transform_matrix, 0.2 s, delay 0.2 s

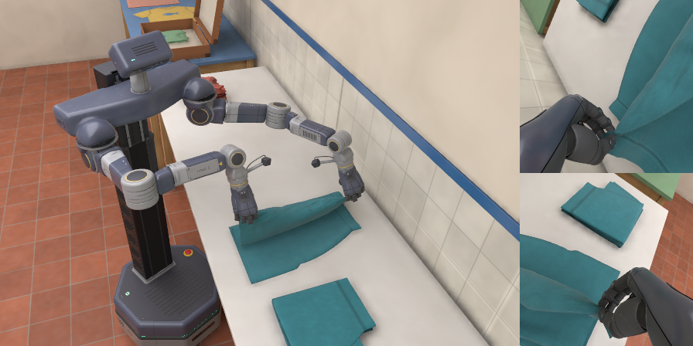R 490 74 177, -25 30 -92, 84 -41 -36, 0, tips 15 44 122, 20 57 125, 4 56 124, -13 52 122, -28 54 109. L 628 455 115, -16 41 -90, -84 42 34, 0, tips 17 -43 122, 22 -57 125, 4 -55 124, -12 -51 122, -28 -53 110. Base. Camera 1283 -710 1226, -54 57 -62, 71 70 1
right matrix: 0.488 0.835 -0.253 0.490 0.861 -0.412 0.298 0.074 0.145 -0.364 -0.920 0.177; gripper: 0.000; thumb: 0.015 0.044 0.122; index: 0.020 0.057 0.125; middle: 0.004 0.056 0.124; ring: -0.013 0.052 0.122; little: -0.028 0.054 0.109
left matrix: -0.519 -0.840 -0.161 0.628 -0.809 0.421 0.411 0.455 -0.277 0.344 -0.897 0.115; gripper: 0.000; thumb: 0.017 -0.043 0.122; index: 0.022 -0.057 0.125; middle: 0.004 -0.055 0.124; ring: -0.012 -0.051 0.122; little: -0.028 -0.053 0.110
base: 0.000 0.000 0.000

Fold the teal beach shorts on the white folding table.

right matrix: 0.488 0.820 -0.300 0.517 0.863 -0.402 0.304 0.060 0.128 -0.408 -0.904 0.148; thumb: 0.017 0.056 0.116; index: 0.020 0.046 0.121; middle: 0.005 0.052 0.122; ring: -0.013 0.053 0.122; little: -0.028 0.055 0.109
left matrix: -0.535 -0.825 -0.179 0.642 -0.789 0.413 0.455 0.448 -0.301 0.385 -0.872 0.098; thumb: 0.018 -0.057 0.116; index: 0.021 -0.045 0.121; middle: 0.004 -0.052 0.123
